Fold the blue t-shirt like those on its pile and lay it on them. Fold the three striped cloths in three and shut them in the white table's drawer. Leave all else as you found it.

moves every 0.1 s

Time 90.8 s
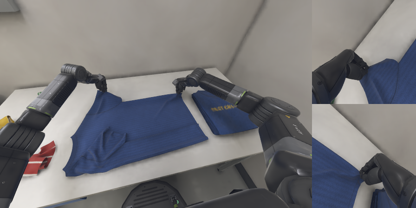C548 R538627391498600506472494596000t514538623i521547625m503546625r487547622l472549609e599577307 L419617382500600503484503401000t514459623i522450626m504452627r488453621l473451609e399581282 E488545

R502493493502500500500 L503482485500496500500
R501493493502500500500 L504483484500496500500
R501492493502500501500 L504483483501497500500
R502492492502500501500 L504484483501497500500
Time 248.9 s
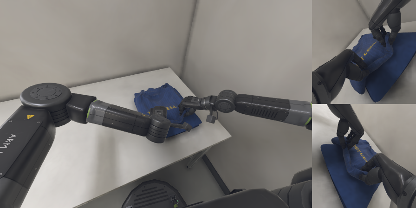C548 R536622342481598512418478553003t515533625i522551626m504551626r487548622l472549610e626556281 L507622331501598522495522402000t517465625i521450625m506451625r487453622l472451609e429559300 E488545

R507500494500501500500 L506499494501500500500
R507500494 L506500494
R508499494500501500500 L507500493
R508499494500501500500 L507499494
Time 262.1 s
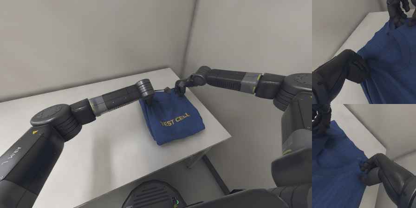C548 R538625383500600500450500587011t515532625i521559625m504558625r488561621l472560609e603554308 L490626365500600500507500400015t515472624i521442626m504443625r487442621l472440609e425576296 E488545

Rt500505500i500495500m500495500r500496500l500495500 Lt500495500i500506500m500505500r500505500l500506500
Rt500505500i500495500m500495500r500496500l500495500 Lt500495500i500506500m500505500r500505500l500506500
Rt500505500i500494500m500495500r500496500l500495500 Lt500495500i500507499m500505500r500505500l501506500
Rt500506500i500494500m500495500r500496500l500495500 Lt500495500i500507498m500505500r500505500l501505500
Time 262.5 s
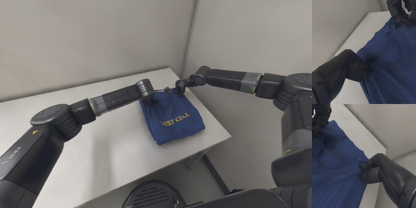C548 R538625383500600500450500587000t515538625i521553626m504551626r488556621l472552609e603554308 L490626365500600500507500400002t515467624i521450626m504450626r487450622l472449610e425576296 E488545

Rt500506500i500494499m500495500r500496500l500496500 Lt500494500m500505500r500504500
Rt500508499i500494498r500495500 Lt500494500
Rt501511497i500493498m500497498r500493500 Lt500493500
Rt503525490i498486494m501493496 Lt500493500
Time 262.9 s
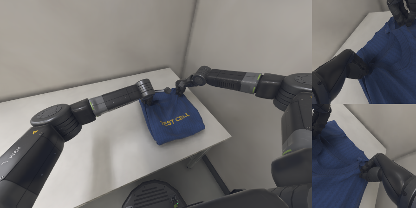C548 R538625383500600500450500587000t515538626i522552626m504549626r487549622l472549609e603554308 L490626365500600500507500400000t515462625i521452625m504453626r487453622l473451609e425576296 E488545

Rt504537481i497479490m501489493 Lt500492499
Rt505540478i498476488m501488493 Lt500491499
Lt501484494i499507498m500504498
Ri497477489 Lt503471486i498515494m501507496
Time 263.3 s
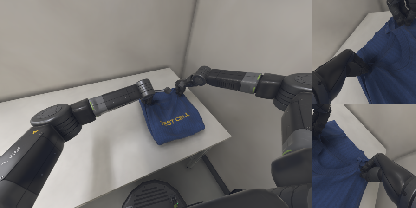C548 R538625383500600500450500587000t514540625i521552626m503549626r488547621l472549609e603554308 L490626365500600500507500400000t514458625i521450625m504453626r487453622l473451609e425576296 E488545

Lt505460479i497523489m501510494
hold
Lm500510494
hold
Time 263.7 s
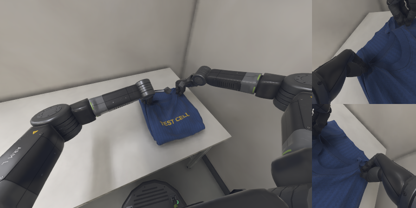C548 R538625383500600500450500587000t514541625i522552626m503549626r488547621l472549609e603554308 L490626365500600500507500400000t515455625i522450625m506454625r487453622l473451609e425576296 E488545

hold
hold
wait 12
R499497499 L499497499
R499495500 L498496500
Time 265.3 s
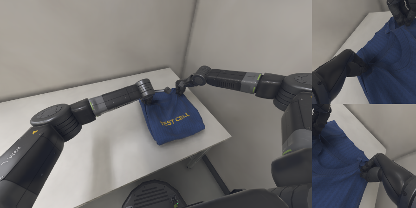C548 R537624383500600500450500587000t514541625i522552626m503549626r488547621l472549609e603554308 L490626365500600500507500400000t514453624i522450625m504454626r487453622l473451609e425576296 E488545

R499493502 L497493502
R499492502 L497492503
R498491502 L497491503
R498491503 L496491502
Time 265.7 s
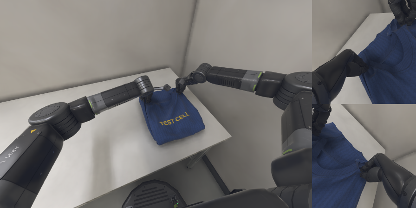C548 R537622384500600500450500587000t514541625i522552626m503549626r488547621l472549609e602553308 L489623367500600500507500400000t514453624i522450625m504454626r487453622l473451609e425574296 E488545

R498491503 L496491503
R498491502 L496492503
R499492502 L498493502
R499494501 L498494501t501503500i499499500m500496500r500496500l500496500
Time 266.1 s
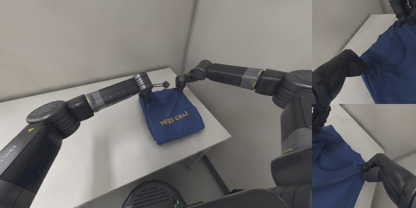C548 R537619386500600500450500587000t514541625i522552626m503549626r488547621l472549609e602552309 L488620368500600500507500400000t514454624i522450626m504453626r487453622l473451609e425573296 E488545

hold
R499498499 Lt500503500i500501500m499496500
Lt500495498i500505499m499499500
Lt500496498i500504499
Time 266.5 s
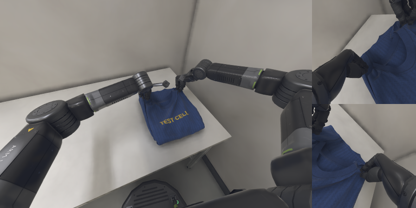C548 R537618386500600500450500587000t514541625i522552626m503549626r488547621l472549609e601552309 L488620368500600500507500400000t514456624i522449626m503450625r487449622l473447609e425573296 E488545

Lt501499499i500502499
Lt501499499
Lm501500500
Li500499500
hold
Lm500501500
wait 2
Lt501497499
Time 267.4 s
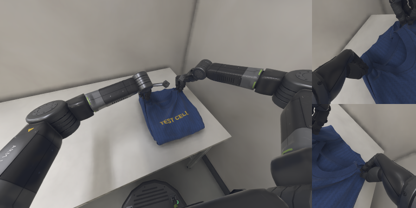C548 R537618386500600500450500587000t514541625i522552626m503549626r488547621l472549609e601552309 L488620368500600500507500400000t513459624i521451625m504451625r487449622l473447609e425573296 E488545

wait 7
Lt500497499i501498501
hold
hold
Lt500497499
hold
Li500501499
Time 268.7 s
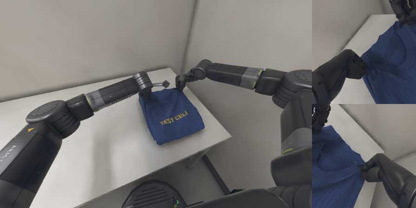C548 R537618386500600500450500587000t514541625i522552626m503549626r488547621l472549609e601552309 L488620368500600500507500400000t514458624i522449626m504450626r487449622l473447609e425573296 E488545

Lt500497499
hold
Li500499500
hold
Lt500497499
hold
hold
hold
hold
Li500498500
hold
hold
hold
hold
hold
hold
Lt500497499
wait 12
Li501497501
Li501496501
L500499498500499500500t500503500i501493502m500495501r500495501l499495501
L500499496500498500500t499517501i502483502m500487501r500485501l498485501
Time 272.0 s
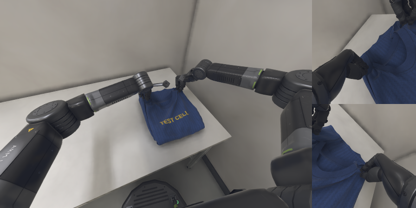C548 R537618386500600500450500587000t514541625i522552626m503549626r488547621l472549609e601552309 L488620368500600500507500400000t513459624i522449626m504449626r487447622l472446610e425573297 E488545

L501500494501497500500t499528501i502474502m499473501r500474501l499476500
L502501492502496500500t500524499i500476499m500480499r501481499l501479499e500500501
Re499498501 L503501492502496500500t501513499i498484498m501487498
L503500492502495500500i498494498m501494499r500495499l501494499
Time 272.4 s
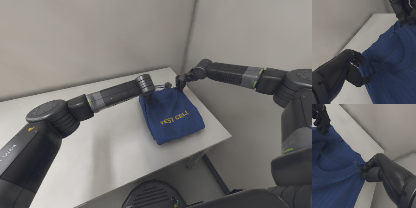C548 R537618386500600500450500587000t514541625i522552626m503549626r488547621l472549609e601552309 L489620365500600503513503401049t513486624i523420626m504424625r488424622l472420610e425572297 E488545

L503500491502495500500t501501500
L503502491502495500500
L502501493501496500500r500499500
L501500495501497500500t501499501
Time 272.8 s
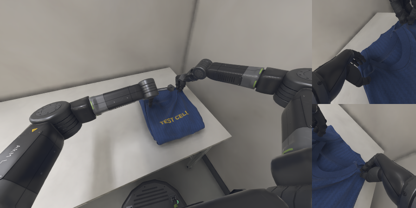C548 R537618386500600500450500587000t514541625i522552626m503549626r488547621l472549609e601551309 L491621363499600505520505402052t514487624i522420626m504421625r487421622l472418609e426574296 E488545

L500500496i499501500
hold
Lt501499500
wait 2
L500500499
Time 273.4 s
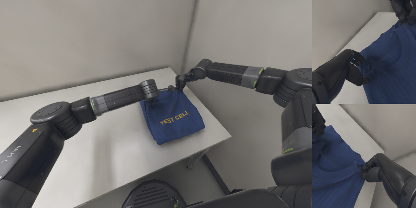C548 R537618386500600500450500587000t514541625i522552626m503549626r488547621l472549609e601551309 L491621362499600505521505402049t515485624i521421626m504421625r488420622l472418609e426574296 E488545

L500503499
L499506499
L499507499501500500500
L499508499
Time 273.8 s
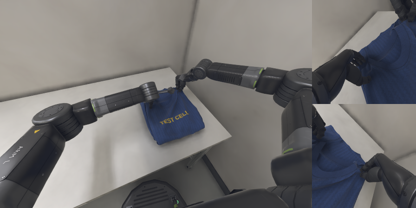C548 R537618386500600500450500587000t514541625i522552626m503549626r488547621l472549609e601551309 L491624362499600506521506402049t515485624i521421626m504421625r488420622l472418609e426575296 E488545

L499508498501500500500
L499506499
L499505499
hold
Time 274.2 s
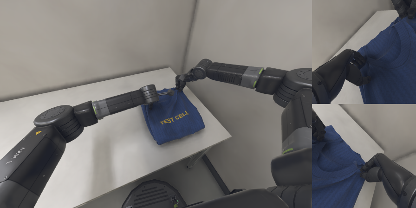C548 R537618386500600500450500587000t514541625i522552626m503549626r488547621l472549609e601551309 L491627362499600507521507402050t515486624i521421626m504421625r488420622l472418609e426577296 E488545

hold
Lt500497500i500503500m500503500r500503500l500503500
Lt500495500i500505500m500505500r500505500l500505500
Li500505500m500505500r500505500l500505500
Li500506500m500505500r500505500l500505500
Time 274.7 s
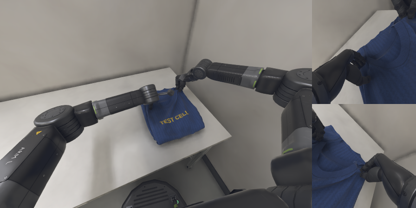C548 R537618386500600500450500587000t514541625i522552626m503549626r488547621l472549609e601551309 L491627362499600506521506402044t515484624i521425626m504426625r488425622l472423609e426577296 E488545

L499502499t500495500i500506500m500505500r500505500l500505500
Li500506500m500505500r500505500l500505500
Lt501494500i500506500m500505500r500505500l500505500
Li500506500m500505500r500505500l500505500
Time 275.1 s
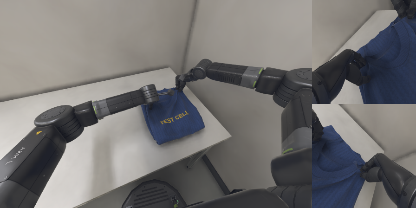C548 R537618386500600500450500587000t514541625i522552626m503549626r488547621l472549609e601551309 L491627362499600506521506402036t514484625i521433626m504432625r488431622l472429609e426577296 E488545

L499502499501500501500t501493500i500506500m500505500r500505500l500505500
Lt501498500i500506500m500505500r500505500l500505500
Li500507500m500505500r500505500l500505500
Li500507500m500505500r500505500l500505500
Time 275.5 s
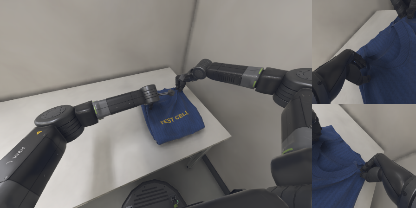C548 R537618386500600500450500587000t514541625i522552626m503549626r488547621l472549609e601551309 L491627362498600506521507402030t514484625i521440626m504438625r488438622l472436609e427577296 E488545

Li500507500m500505500r500505500l500505500
Li500508499m500505500r500505500l500505500
Li500508499m500506500r500505500l501505500
Li500507499m500506500r500505500l501505500
